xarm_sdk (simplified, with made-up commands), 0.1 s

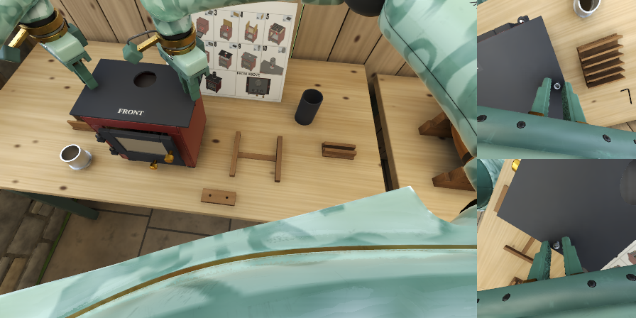R 497 -3 255, -1 0 -100, 90 44 -1, 19. L 591 230 257, 0 1 -100, 82 58 0, 19. Base. Head -14 64. Camera 107 -16 656, 43 -11 -90, -25 -97 0
right.set_servo_cartesian([497.0, -3.1, 255.4, -179.6, -0.2, 116.3])
right.set_gripper_position(145)
left.set_servo_cartesian([590.6, 230.3, 256.8, 179.9, -0.3, 125.4])
left.set_gripper_position(143)
base.move(0.0, 0.0, 0.0)
head.move(-14.4, 63.6)

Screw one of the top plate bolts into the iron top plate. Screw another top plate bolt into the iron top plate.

right.set_servo_cartesian([496.7, -2.8, 255.8, -179.5, -0.2, 127.8])
left.set_servo_cartesian([590.3, 230.7, 256.2, 179.9, -0.3, 136.4])
